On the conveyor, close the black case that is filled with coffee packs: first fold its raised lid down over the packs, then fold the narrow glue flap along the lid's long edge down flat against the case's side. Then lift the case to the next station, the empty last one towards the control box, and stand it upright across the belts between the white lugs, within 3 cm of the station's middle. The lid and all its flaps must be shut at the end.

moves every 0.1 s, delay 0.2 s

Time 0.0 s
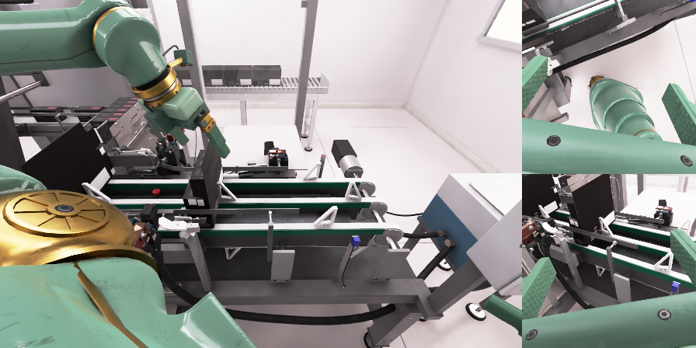C540 R576568283445520581581491557110e602596177 L472565347530592524582488443110e391518301

hold
L501503505501498500500
L502509513503495500500
L504517523505492500500
L505522532507489500500
L506525537509487500500
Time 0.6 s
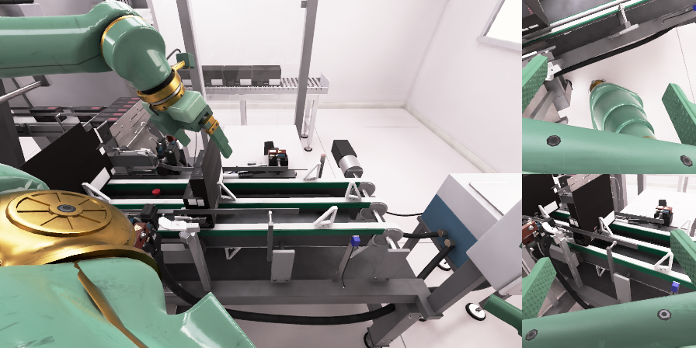C540 R576569283445520581581491557110e602597177 L473568351529592528584490447110e392518303

L506526538509486500500
L506526537509486500500
L506525537509486500500
L506525537510486500500
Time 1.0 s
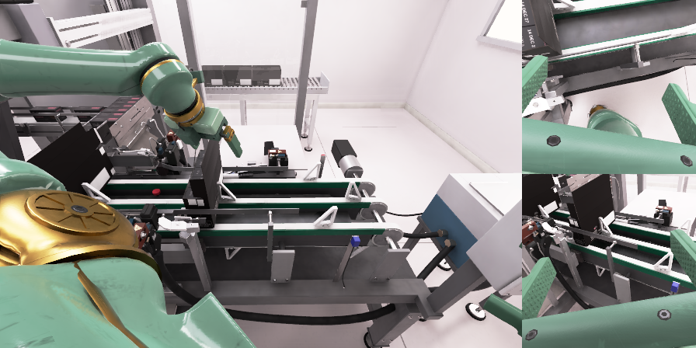C540 R576569283445520581581491557110e602596177 L475577364523588541592494460110e396521313

L505525537510486500500
L505525537509486500500
L505525537509486500500
L504520529508488501500
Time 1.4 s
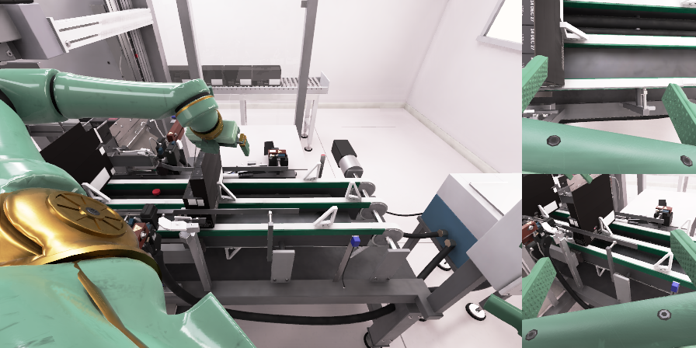C540 R576569283445520581581491557110e602596177 L477588380513582555598498479110e403532325

L502512518505493501500
L501505509503496500500
L501504506502497500500
L501505506502497500500e504505504
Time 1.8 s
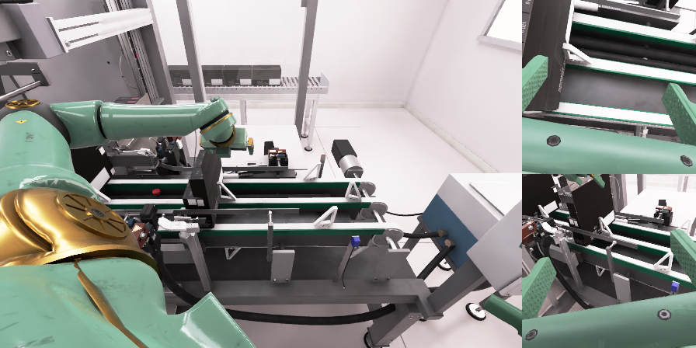C540 R576569283445520581581491557110e602596177 L479597392503576564600500495110e409547332

L501504507502498500500e504499504
L500501505502498500500e502496503
L499501501e501497502
Le500497501
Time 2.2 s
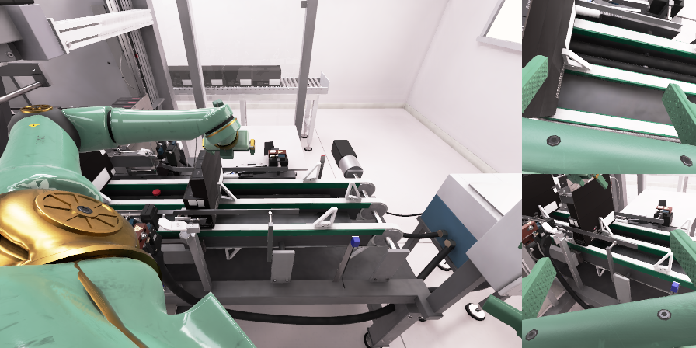C540 R576569283445520581581491557110e602597177 L480599395501575566600500498110e411550334

hold
hold
L498507509
L496515519
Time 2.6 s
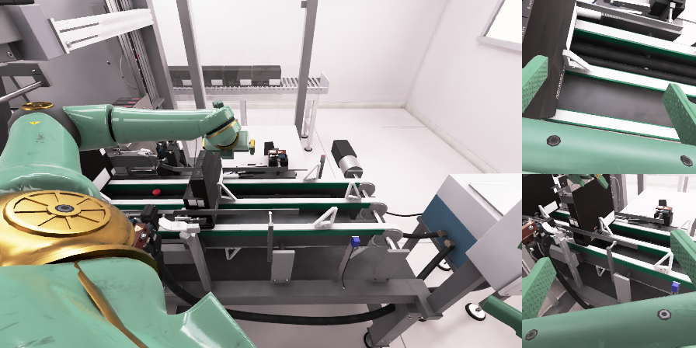C540 R576569283445520581581491557110e601597177 L480599395500574567600500499110e412549334

L495523528
L494528532
L491530533
L484528529
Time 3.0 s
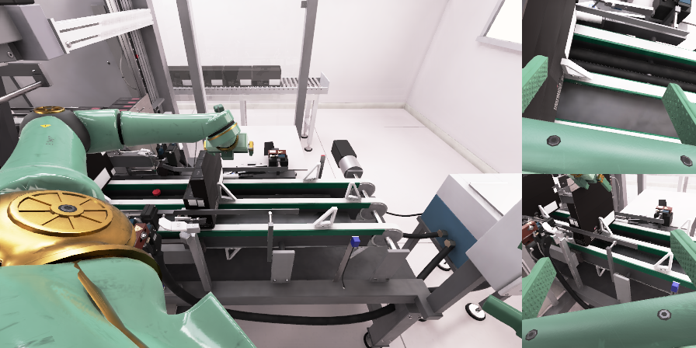C540 R576569283445520581581491557110e602597177 L479605402500575567600500499110e414551335

L472522521
L464516512501500499500
L462518505
L466524501
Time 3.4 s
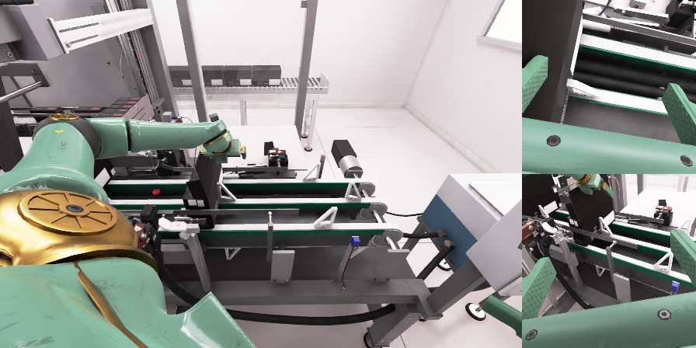C540 R576569283445520581581491557110e601597177 L470617415500575567600501499110e416555336

L475527500
L483528500
L488524500
L488519499
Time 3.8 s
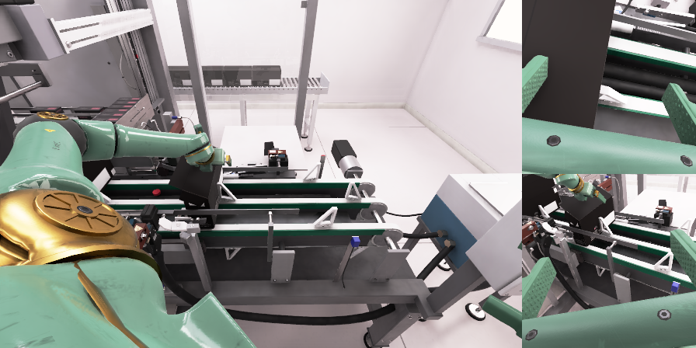C540 R576569283445520581581491557110e602597177 L458627416501574567600500499110e412553334

L484509499500499500500
L480502499
L480500499
L482501500
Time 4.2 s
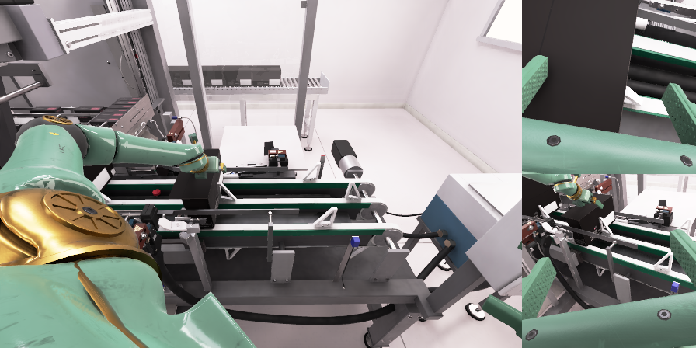C540 R576569283445520581581491557110e601597177 L452634416500574567600500500110e411554333

L489506500
L495512500
L500516500
L501516500
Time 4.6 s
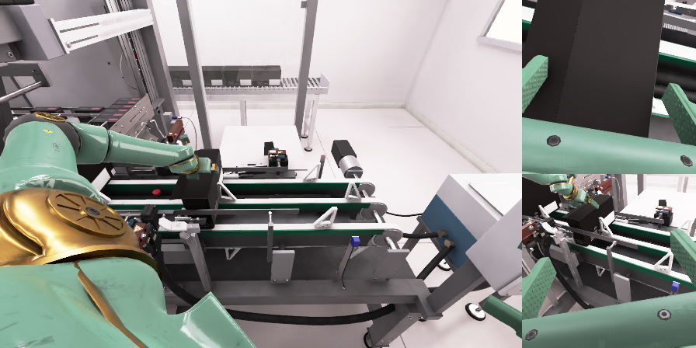C540 R576569283445520581581491557110e601597177 L446635416500574567600500500110e410552332

L503514500
R500499499 L502512499
L501507499
hold
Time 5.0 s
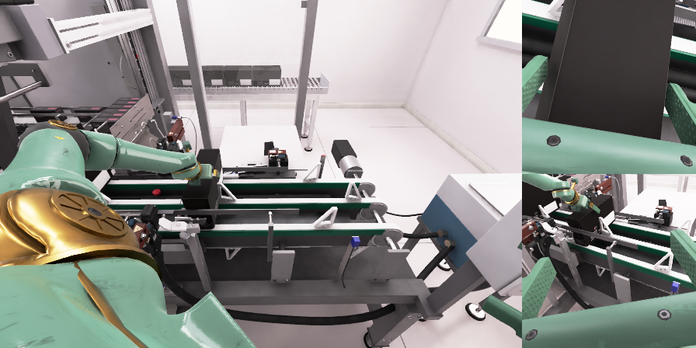C540 R576569283445520581581491557110e602597177 L446642416500574567600500499110e412556333

L500500500
L500500500500500500460
L500500500500500500460
L500499499500500500460
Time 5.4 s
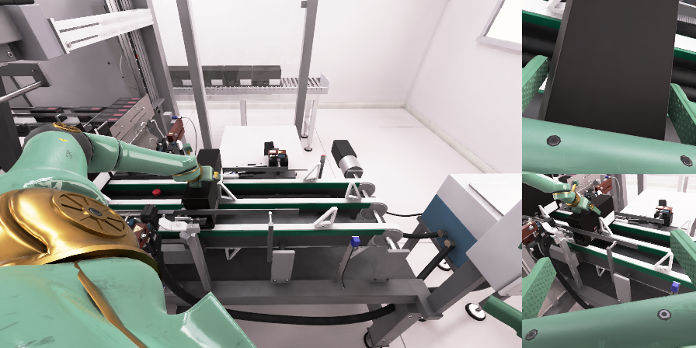C540 R576569283445520581581491557110e602597177 L447643416500574567600500499110e412557333

L500499499500500500490
L500499499500500500490
L500499499500500500490
hold
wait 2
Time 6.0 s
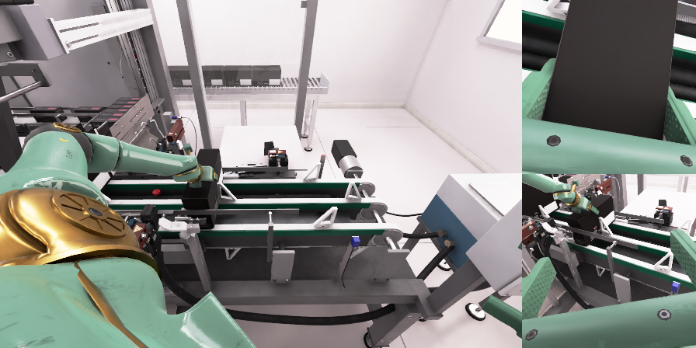C540 R576569283445520581581491557110e602597177 L447643416500574567600500499087e412558333

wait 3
L500498499
hold
hold
L500488500
L500477501
L500462504
L500453504
L501449505
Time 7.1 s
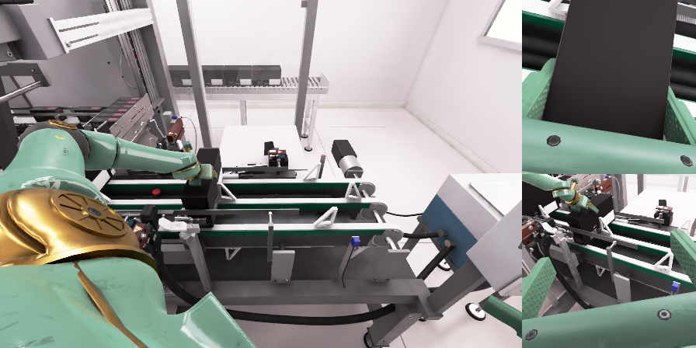C540 R576569283445520581581491557110e602597176 L447641415500575566600501499087e411555332

L501450505
L501451506
L501452505
L507456504
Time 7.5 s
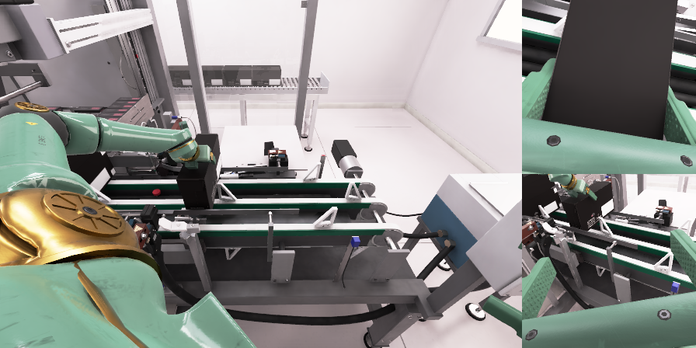C540 R576569283445520581581491557110e602597177 L447622417500576565600501500087e407547330

L516463502
L531475501502501498500
L544487499502501497500
L553495497502501496500
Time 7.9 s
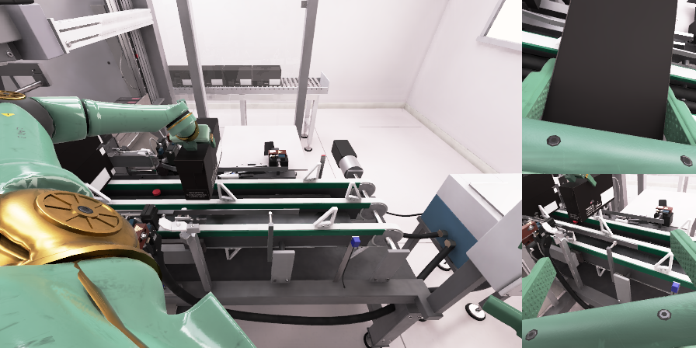C540 R576569283445520581581491557110e602597177 L449606419499576565600501500087e406543329

L556497496502500496500e524521518
L557498496
L556498496501501497500
L555500494501501496500
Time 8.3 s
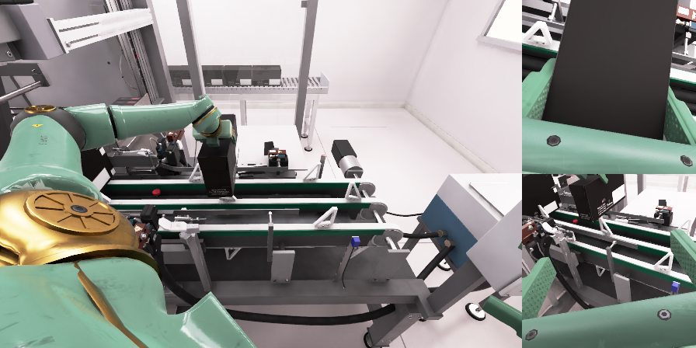C540 R576569283445520581581491557110e602597176 L469604418502575566600497500087e414551335

L556499495501501496500
L556499495501501497500e538511514
L557499494501501496500e539502514
L556498494501501496500e540496513
